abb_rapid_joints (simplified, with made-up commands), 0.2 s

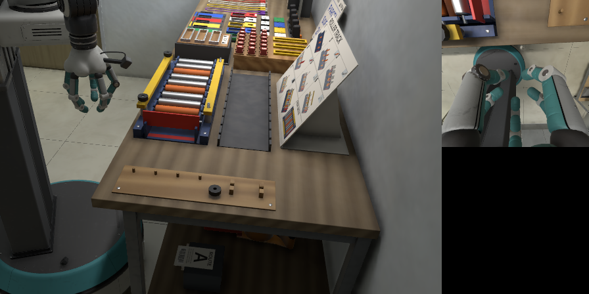R joints 68 13 143 2 24 99, 184 -293 927, 1 0 -100, -98 -21 -1, 46, tips 0 -31 146, 29 -10 147, 18 25 146, -18 25 146, -29 -10 147. Torso joints 728. Base. Camera 221 -1242 1425, 26 78 -56, 96 -27 6
MoveAbsJ [67.6,12.7,142.9,1.6,24.2,98.9], v10, fine, tool0;
g_MoveTo 45.7;
Set_thumb [0.0,-31.0,146.3];
Set_index [29.3,-9.7,146.6];
Set_middle [18.3,24.5,146.4];
Set_ring [-18.0,25.3,146.3];
Set_little [-29.3,-9.8,146.5];
Set_torso [728.3];
Set_base [0.0,0.0,0.0];

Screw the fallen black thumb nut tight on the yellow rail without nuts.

MoveAbsJ [76.3,17.5,141.8,0.4,20.4,91.4], v300, fine, tool0;
g_MoveTo 45.3;
Set_thumb [0.0,-31.3,146.0];
Set_index [29.2,-9.5,146.7];
Set_middle [18.2,24.7,146.3];
Set_ring [-17.9,25.2,146.3];
Set_little [-29.4,-9.9,146.5];
Set_base [0.0,-0.1,0.0];
